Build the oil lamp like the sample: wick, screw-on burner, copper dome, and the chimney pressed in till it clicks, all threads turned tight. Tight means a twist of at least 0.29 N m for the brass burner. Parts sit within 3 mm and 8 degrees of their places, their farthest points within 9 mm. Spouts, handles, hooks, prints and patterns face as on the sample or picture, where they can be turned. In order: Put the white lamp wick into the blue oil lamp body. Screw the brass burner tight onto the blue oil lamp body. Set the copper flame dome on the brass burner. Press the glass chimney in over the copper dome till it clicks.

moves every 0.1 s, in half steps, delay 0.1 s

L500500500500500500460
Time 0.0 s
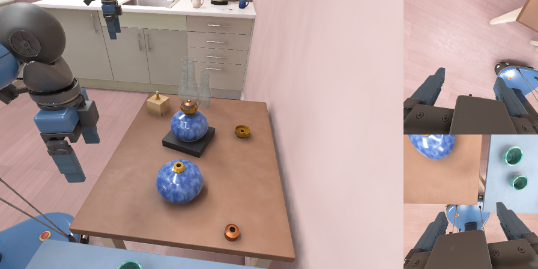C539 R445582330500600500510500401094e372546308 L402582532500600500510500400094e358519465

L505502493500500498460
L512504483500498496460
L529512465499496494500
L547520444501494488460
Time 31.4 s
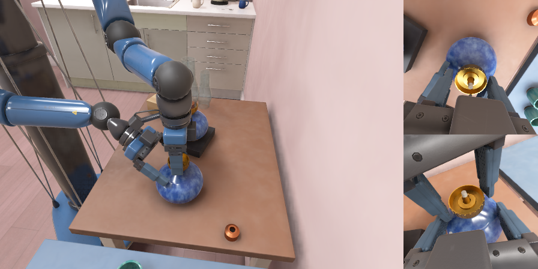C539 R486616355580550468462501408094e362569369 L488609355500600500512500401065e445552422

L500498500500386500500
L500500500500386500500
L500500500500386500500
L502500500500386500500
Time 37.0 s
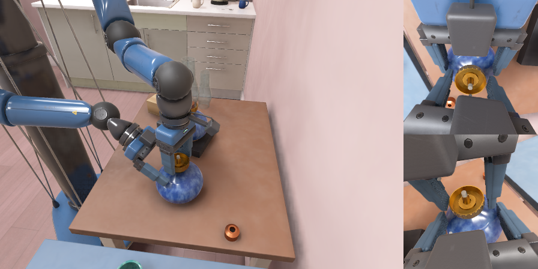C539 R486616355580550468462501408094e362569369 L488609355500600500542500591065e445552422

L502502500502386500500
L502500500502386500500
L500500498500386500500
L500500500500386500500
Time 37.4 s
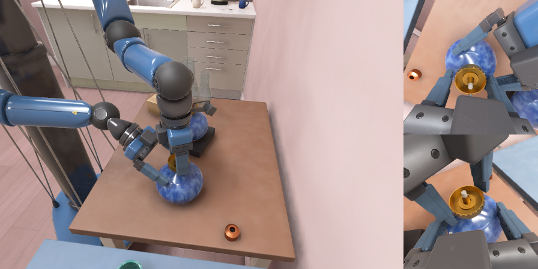C539 R486616355580550468462501408094e362569369 L488609355500600500458500591065e446552422

L502500500500386500500
L502500500500386500500
L500502500500386500500
L500502500500386500500
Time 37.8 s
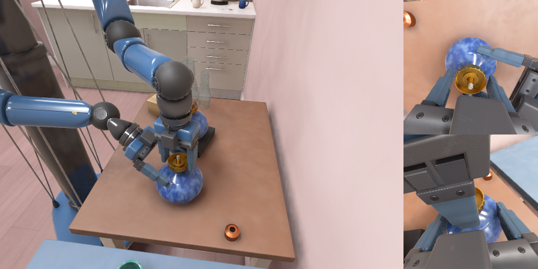C539 R486616355580550468462501408094e362569369 L488609355500600500404500526065e446552422

L502500500500386500500
L502500500500386500500
L502500500500386500500
L500500500500386500500
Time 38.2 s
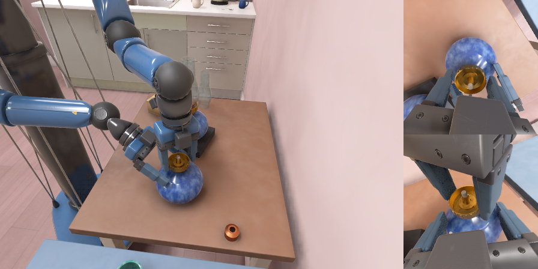C539 R486616355580550468462501408094e362569369 L488609355500600500418500443065e446552422

L500500500500386500500
L502500500500386500500
L502500500500386500500
L502500500500386500500
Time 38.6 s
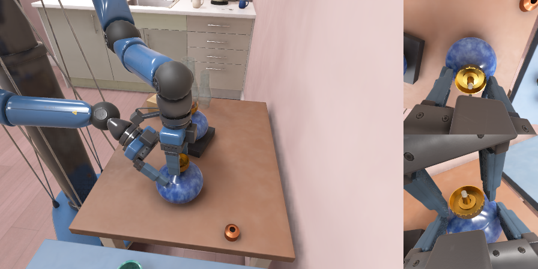C539 R486616355580550468462501408094e362569369 L488609355500600500491500400065e445552422

L500502500500386500500
L500502500500386500500
L500500500500386500500
L502500500500386500500
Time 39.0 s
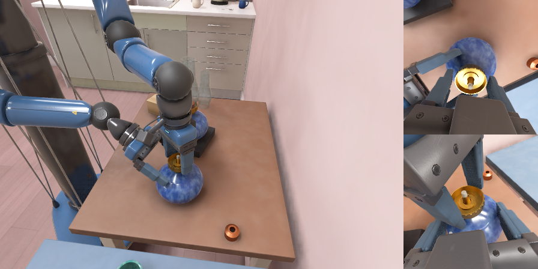C539 R486616355580550468462501408094e362569369 L488609355500600500570500429065e445552422

L502500500500386500500
L502500500500386500500
L502500500500394500500
L502500500500434500500
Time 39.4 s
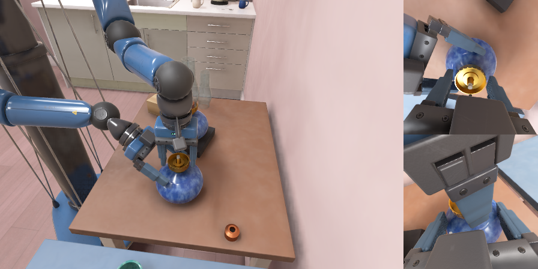C539 R486616355580550468462501408094e362569369 L488609355500600500600500508065e446552422

hold
hold
L500502500
L500502500500500500500
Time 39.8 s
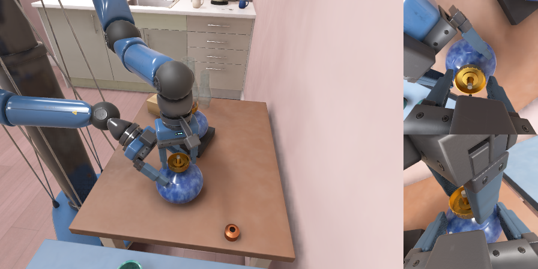C539 R486616355580550468462501408094e362569369 L488609355500600500596500526065e446552422

hold
R500510500 L502500498500500500482
R500512500
R500514500 L500500500500504500500
L500502500500510500500
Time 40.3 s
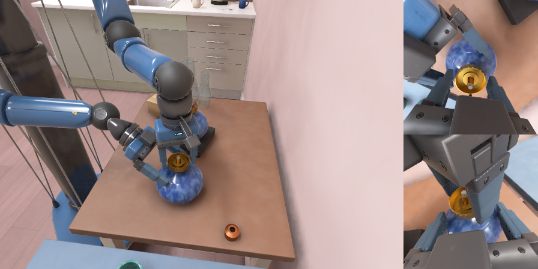C539 R486616355580550467462501408094e362569369 L488609355500600500596500527065e446552422

R500514500500500504500 L502502500500534500500
L500502498500572502500
L500504498500582502500
L500504498500562502500
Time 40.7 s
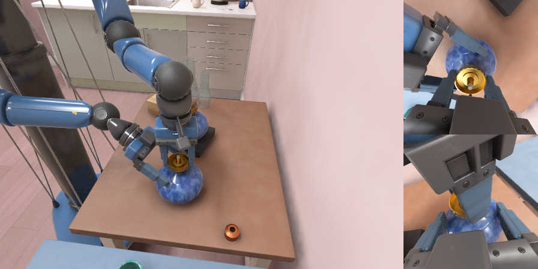C539 R486616355580550467462501408094e362569369 L488609355501600500600499498055e445552422

L500504498500544502490
L500504498500538502500
L500504498500536502500
L500504498500536502500
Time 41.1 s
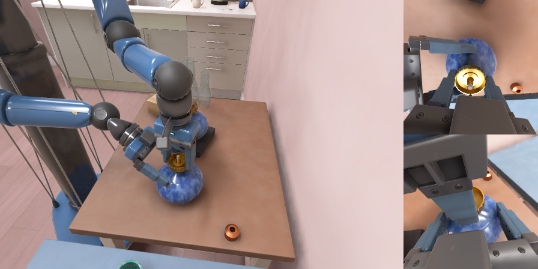C539 R486616355580550467462501408094e362569369 L488609355501600500592499460054e445552422

L500504498500552502500
R498518500 L500504498500582502500
R498520500 L500504498500602502500
R498522500 L500504498500608502500
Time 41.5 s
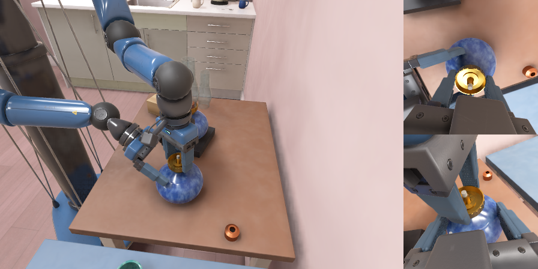C539 R486616355580550467462501408094e362569369 L489609355501600500566499425054e445552422

R498524502 L500504498500608502500
R498526502 L500504500500608502500
L500504500500592502500
L498504498502562502500
